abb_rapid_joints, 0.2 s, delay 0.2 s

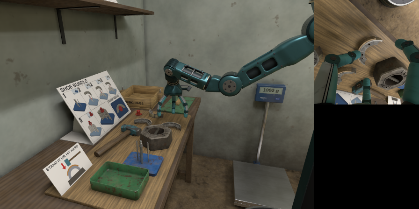R joints 21 46 64 -31 -99 -113, 566 -228 97, 1 14 -99, 11 98 14, 99, tips 0 -23 153, 65 37 152, -65 37 152. Torso joints 660. Base. Camera 593 744 501, 5 -94 -35, -100 -5 -2
MoveAbsJ [21.2,45.7,63.6,-31.3,-99.1,-112.9], vmax, fine, tool0;
g_MoveTo 98.6;
Set_thumb [0.0,-23.5,152.8];
Set_index [64.6,37.3,152.3];
Set_middle [-64.6,37.3,152.3];
Set_torso [660.3];
Set_base [0.0,0.0,0.0];

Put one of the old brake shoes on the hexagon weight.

MoveAbsJ [21.2,46.0,64.4,-31.4,-100.0,-113.4], vmax, fine, tool0;
Set_thumb [0.0,-23.2,152.4];
Set_index [64.8,37.3,152.2];
Set_middle [-64.8,37.3,152.2];
Set_torso [645.5];
